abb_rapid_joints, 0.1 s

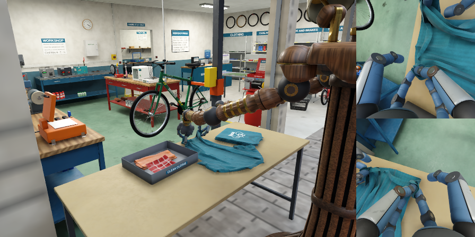R joints 21 60 -70 46 62 -49 137, 991 -137 75, 47 30 -83, -34 -81 -48, 0, tips 0 -10 181, 55 0 179, 1 8 183, -55 0 178. L joints 15 63 -76 43 65 -44 79, 993 59 72, 48 -30 -82, -60 -80 -6, 0, tips 0 8 179, 55 0 179, 3 -12 179, -54 0 179. Torso joints 424. Base. Camera -354 1295 789, 72 -63 -29, -66 -75 -3
T_ROB_R: MoveAbsJ [21.0,60.1,-70.2,46.5,62.4,-48.7,136.9], vmax, fine, tool0;
T_ROB_R: g_MoveTo 0.0;
T_ROB_R: Set_thumb [0.0,-9.8,181.4];
T_ROB_R: Set_index [55.0,0.0,179.3];
T_ROB_R: Set_middle [0.8,8.2,183.0];
T_ROB_R: Set_ring [-54.9,0.1,178.4];
T_ROB_L: MoveAbsJ [14.5,62.9,-76.4,43.4,64.9,-44.4,78.6], vmax, fine, tool0;
T_ROB_L: g_MoveTo 0.1;
T_ROB_L: Set_thumb [0.0,7.7,178.7];
T_ROB_L: Set_index [54.8,0.0,179.0];
T_ROB_L: Set_middle [3.1,-11.9,179.0];
T_ROB_L: Set_ring [-54.3,0.2,178.9];
Set_torso [424.0];
Set_base [0.0,0.0,0.0];

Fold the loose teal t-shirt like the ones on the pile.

T_ROB_R: MoveAbsJ [22.7,60.5,-71.1,48.2,63.5,-49.6,127.9], vmax, fine, tool0;
T_ROB_R: Set_thumb [0.0,25.5,155.0];
T_ROB_R: Set_index [54.7,0.0,179.3];
T_ROB_R: Set_middle [0.3,-44.2,141.7];
T_ROB_R: Set_ring [-55.2,0.0,178.4];
T_ROB_L: MoveAbsJ [16.7,64.1,-79.4,45.8,67.2,-44.7,70.5], vmax, fine, tool0;
T_ROB_L: g_MoveTo 0.5;
T_ROB_L: Set_thumb [0.0,-21.0,156.6];
T_ROB_L: Set_index [55.3,0.0,179.5];
T_ROB_L: Set_middle [0.2,29.1,145.1];
T_ROB_L: Set_ring [-55.4,0.3,179.6];
